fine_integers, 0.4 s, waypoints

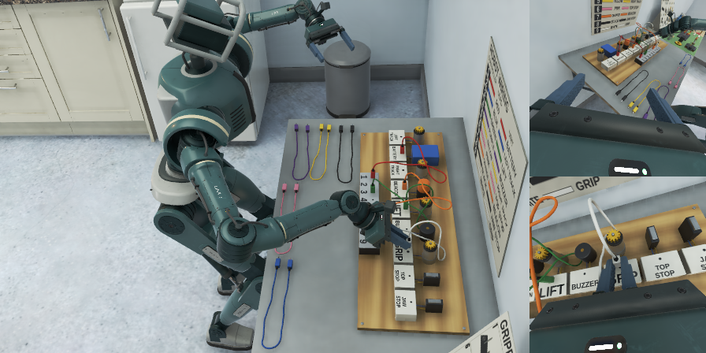R 585 -330 83, 74 -1 -68, -1 -100 0, 12. L 391 377 225, 53 -76 -39, -82 -57 1, 110. Base. Camera 474 -1379 1293, -16 72 -67, 99 12 -11
58524,-33014,8256,28734,-174,12648,1199,39095,37671,22460,20077,-10422,13246,11000,0,0,0

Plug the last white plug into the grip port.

58622,-33009,7409,28751,-193,12616,0,39089,37680,22449,20077,-10425,13247,11000,2,0,0
